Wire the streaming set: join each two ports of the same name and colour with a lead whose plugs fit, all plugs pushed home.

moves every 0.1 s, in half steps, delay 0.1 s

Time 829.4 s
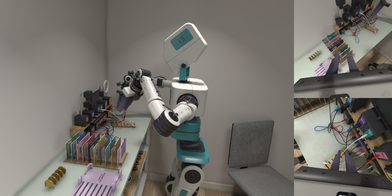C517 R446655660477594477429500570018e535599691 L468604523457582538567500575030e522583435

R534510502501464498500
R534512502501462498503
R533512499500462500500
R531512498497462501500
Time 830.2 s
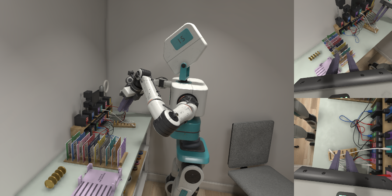C517 R461660660493594467402500520021e540601693 L468604523457582538567500575030e522583435

R527520498491464501500
R527520498492464499500e493500497
R525522498490464498500e492504494
R520524498487464499500
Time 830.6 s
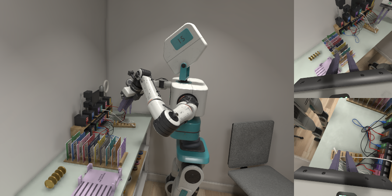C517 R467664659503592461400501493021e540602693 L468604523457582538567500575030e522583435

R520526500488464497500
R518526499488466497500
R518528499487466494500
R515528500488466493500
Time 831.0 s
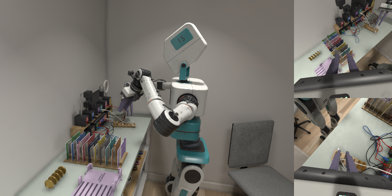C517 R472670659516588455406500466021e536605690 L468604523457582538567500575030e522583435

R513534501490468493500
R510540502491472496500
R508538501494480498500
R506532502499490497500
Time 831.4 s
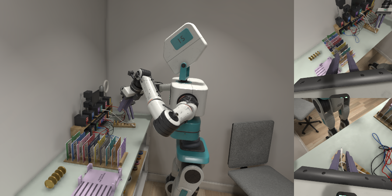C517 R475677659532582453417500445021e527610684 L468604523457582538567500575030e522583435

R502518501500496500500
R500506500
R500500500500500500500
hold
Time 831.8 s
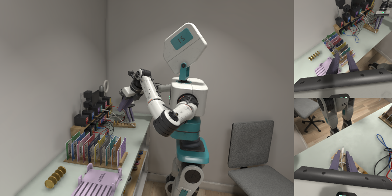C517 R476682659535581453420500440021e525612681 L468604523457582538567500575030e522583435

hold
R501504498
R504510495
R508516492
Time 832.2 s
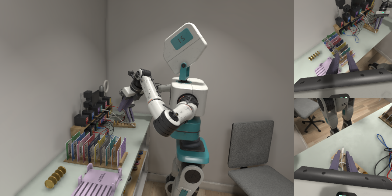C517 R476683659535581453420501441021e525612681 L468604523457582538567500575030e522583435

R508518491
R508518491
R507516490
R506514492
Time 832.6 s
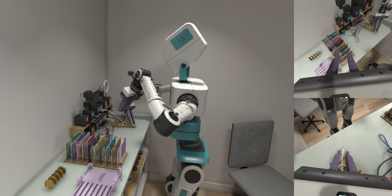C517 R477686657535581453420500440021e526614682 L468604523457582538567500575030e522583435

R504510495
R501506498
R501502498
hold
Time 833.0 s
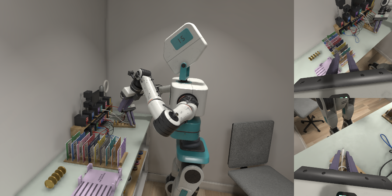C517 R478688656535581453420501441021e527615682 L468604523457582538567500575030e522583435

hold
R500500500499500502478
hold
R500500500500500500500
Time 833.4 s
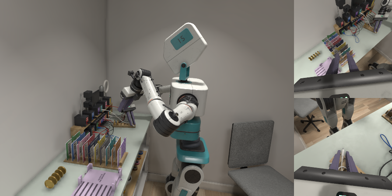C517 R478688656534581453420500441011e528615682 L468604523457582538567500575030e522583435

hold
R500498500
R499490502
R501480503500502500500
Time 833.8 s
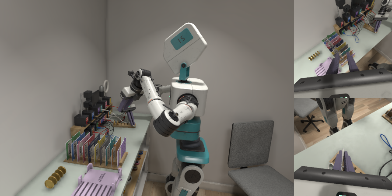C517 R478688656535581453420500441009e528615682 L468604523457582538567500575030e522583435

R505464509502508501500e518476523
R510456517505514504500
R515462526508522506500
R517474531509528504500
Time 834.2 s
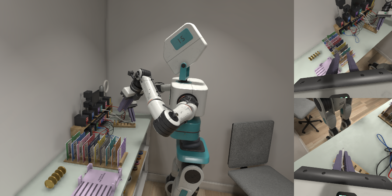C517 R480679659527584453414500449009e536609690 L468604523457582538567500575030e522583435

R517486536511532505500
R517492538511534505500
R517496538511534505500
R516498539512534503500
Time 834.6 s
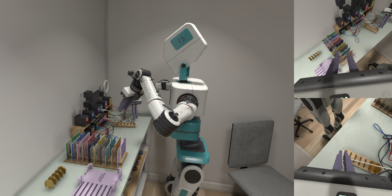C517 R483677666514588455405500470009e546606695 L468604523457582538567500575030e522583435

R515500541513532501500
R514500543511532500500
R512500544511534500500
R509500545510536502500
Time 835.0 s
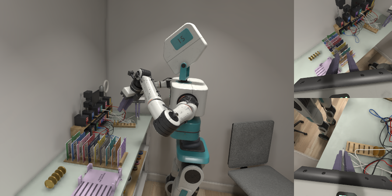C517 R487677676503592461400501495009e558601699 L468604523457582538567500575030e522583435

R506500546509536499500
R504498547507534499500
R496496546507534499500
R489492545507536499500
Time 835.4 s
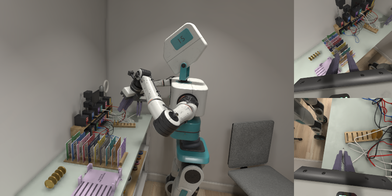C517 R488677686493594468402500522009e565598701 L468604523457582538567500575030e522583435

R480488541505536498500
R473486538503536499500
R468486534503536499500
R466484529502536501500
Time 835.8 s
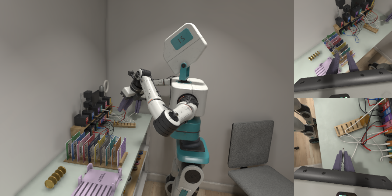C517 R482674696485596475414500551009e565597701 L468604523457582538567500575030e522583435

R463482525499536502500
R460480522499536502500
R457480519497534503500
R458480517496534505500
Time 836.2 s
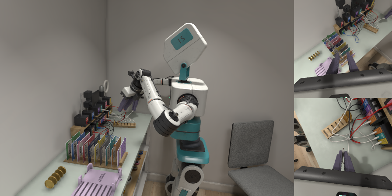C517 R474670700479595478429500570009e563598700 L468604523457582538567500575030e522583435

R458480517498536506500
R457480514497536507500e485494500
R457478514496534509500
R458478512496534509500
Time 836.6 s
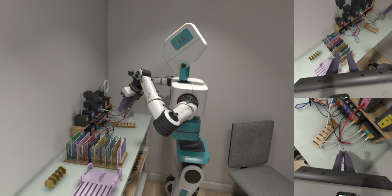C517 R465665704469593482450500587009e559598700 L468604523457582538567500575030e522583435

R458478512496534509500
R456478512495534511500
R458478512497534512500
R459478510497534512500
